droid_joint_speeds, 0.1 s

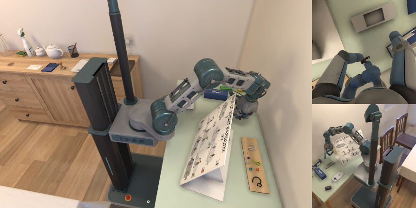R joints 33 -53 36 84 -21 58 18, 595 130 73, -6 18 -98, 95 32 1, 11, tips 0 -16 157, 93 0 158, 0 14 158, 24 0 99. Torso joints 577. Base. Camera 319 -704 864, -18 73 -66, 98 20 -5

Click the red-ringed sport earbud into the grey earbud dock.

[-0.06, -0.19, -0.04, 0.05, -0.01, 0.07, -0.44, 1.00, 0.000, 0.000, 0.000, 0.000, 0.000, 0.000, 0.000, 0.000, 0.000, 0.000, 0.000, 0.000, 0.000, 0.000, 0.000, 0.00]
